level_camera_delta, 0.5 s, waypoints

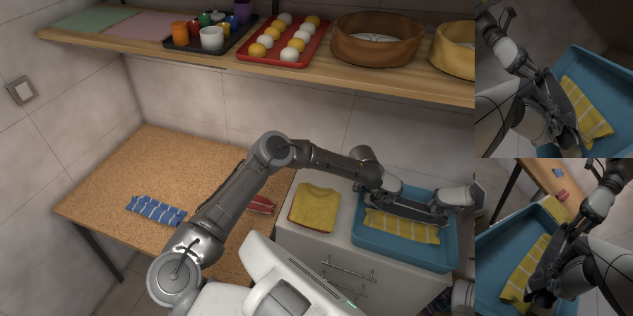R 648 864 583, 18 97 16, -90 10 43, 0, tips 18 45 133, 26 59 135, 7 57 135, -11 47 60. L 481 865 660, 12 95 29, -91 -1 41, 0, tips 17 -43 132, 26 -60 135, 6 -59 134, -11 -47 60. Base. Camera 1806, -4 69 72, 100 5 0

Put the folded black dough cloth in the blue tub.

R505549498499500501500t501513495i498492497m500493497r500499500 L504550499498500500500t500489496i498508497m499505497r500500500 B500500500
